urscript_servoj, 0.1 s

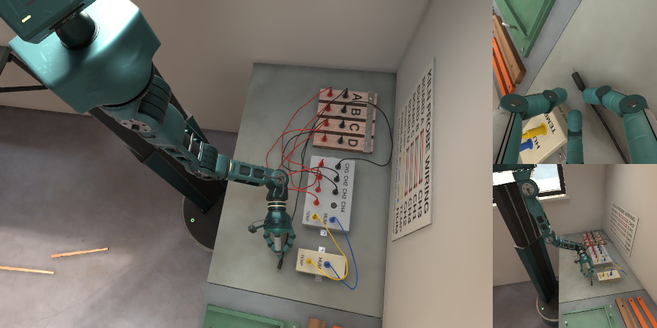R joints -37 0 63 -89 -82 -62, 433 1 59, 51 -50 -70, -47 52 -71, 23, tips 0 -20 152, 17 10 152, -17 10 153. Torso joints 825. Base. Camera 550 -42 1247, -33 15 -93, 70 70 -14
servoj([-0.6484, 0.0056, 1.1011, -1.5492, -1.4346, -1.0825])
rq_move(216)
set_thumb([0.000, -0.020, 0.152])
set_index([0.017, 0.010, 0.152])
set_middle([-0.017, 0.010, 0.153])
set_torso([0.825])
set_base([0.000, 0.000, 0.0000])

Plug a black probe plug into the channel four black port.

servoj([-0.6309, 0.0215, 1.0162, -1.6081, -1.4001, -1.0352])
set_index([0.018, 0.010, 0.152])
set_base([0.000, 0.000, 0.0002])
